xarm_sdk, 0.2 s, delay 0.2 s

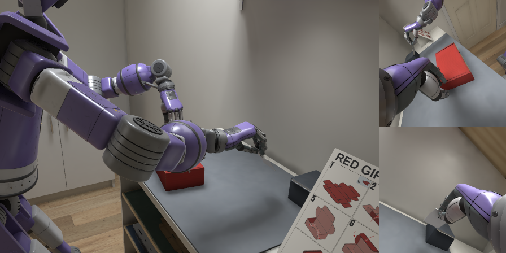R 613 -225 993, 71 1 -71, 71 1 71, 0, tips 15 41 123, 21 52 125, 5 54 124, -12 49 121. L 472 138 939, 0 0 -100, -11 99 0, 20, tips 15 -29 124, 21 -64 126, 4 -65 126, -12 -65 122. Base. Camera 90 -964 1411, 36 86 -37, 92 -38 2
right.set_servo_cartesian([613.0, -225.4, 992.9, 134.9, -0.1, 91.1])
right.set_gripper_position(0)
right.move_thumb(15.4, 41.1, 123.1)
right.move_index(20.9, 52.4, 124.5)
right.move_middle(4.5, 53.5, 124.3)
right.move_ring(-12.0, 48.9, 121.2)
left.set_servo_cartesian([472.2, 138.1, 939.1, 179.7, 0.0, -173.4])
left.set_gripper_position(178)
left.move_thumb(14.7, -29.3, 124.3)
left.move_index(21.2, -64.3, 125.6)
left.move_middle(4.2, -64.5, 125.7)
left.move_ring(-12.1, -64.7, 122.0)
base.move(0.0, 0.0, 0.0)

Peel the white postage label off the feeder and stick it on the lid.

right.set_servo_cartesian([549.6, -149.0, 986.2, 135.0, -0.1, 89.7])
right.move_thumb(16.4, 47.1, 121.1)
right.move_index(20.5, 47.4, 122.5)
right.move_middle(4.6, 51.2, 123.3)
right.move_ring(-12.0, 48.8, 121.2)
left.set_servo_cartesian([472.0, 138.1, 938.6, 179.7, 0.0, -173.5])
left.move_thumb(14.8, -29.4, 125.1)
left.move_index(21.1, -64.2, 125.6)
